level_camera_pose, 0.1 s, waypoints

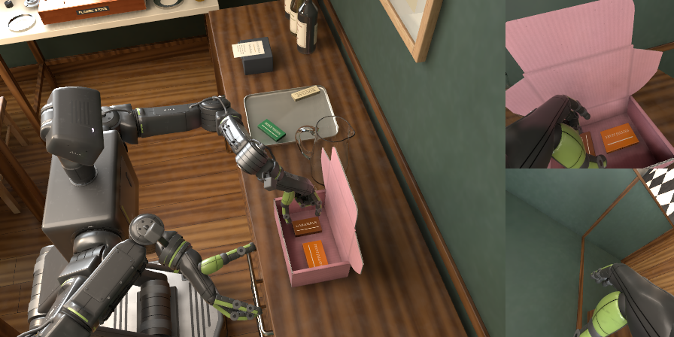R -50 847 382, 99 9 11, 8 33 -94, 96, tips 15 -12 123, 21 106 124, 4 106 125, -13 107 122, -28 104 102. L 72 1108 678, 12 90 -41, -97 1 -25, 44, tips 15 -7 124, 15 -87 125, 6 -44 74, -10 -40 66, -21 -39 60. Base. Camera 1243, -5 80 60, 100 6 0
R488712346599509511508533406096t500500500i500500500m500500500r500500500l500500500 L518777419512590459403501475044t500500500i500500500m500500500r500500500l500500500 B500500500

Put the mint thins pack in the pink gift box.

R488712345599509511508533406096 L511777431515590460405501468043t500501500m500500499 B500499500
